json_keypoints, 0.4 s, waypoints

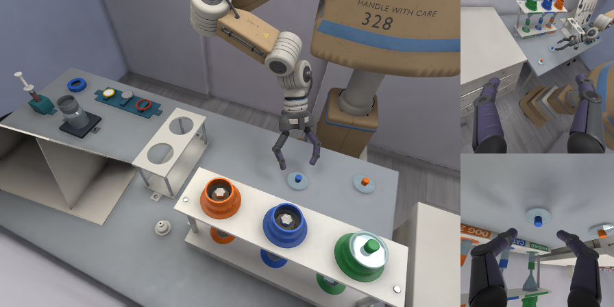R 399 -180 65, 52 25 -82, -44 90 -1, 68, tips 0 -42 146, 0 42 146. L 273 339 358, 40 -68 -61, -63 -69 36, 126, tips 0 75 146, 0 -74 147. Base. Camera 859 -237 688, -57 -17 -80, -27 96 -2
{"right": {"points": [336.9, -210.3, 163.0, 418.6, -219.4, 65.2, 379.8, -140.8, 64.7], "thumb": [0.0, -42.4, 145.8], "index": [0.0, 41.9, 146.4]}, "left": {"points": [224.6, 420.8, 431.7, 226.7, 288.5, 384.5, 318.5, 389.3, 332.1], "thumb": [0.0, 74.6, 146.0], "index": [0.0, -74.1, 146.5]}, "base": [0.0, 0.0, 0.000]}

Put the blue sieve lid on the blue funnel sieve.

{"right": {"points": [338.7, -210.5, 157.3, 421.1, -218.6, 59.8, 381.5, -139.7, 59.8], "thumb": [0.0, -42.3, 145.8], "index": [0.0, 42.4, 146.3]}, "left": {"points": [224.5, 420.8, 431.6, 226.6, 288.4, 384.6, 318.5, 389.2, 332.1]}, "base": [0.0, -0.2, 0.000]}
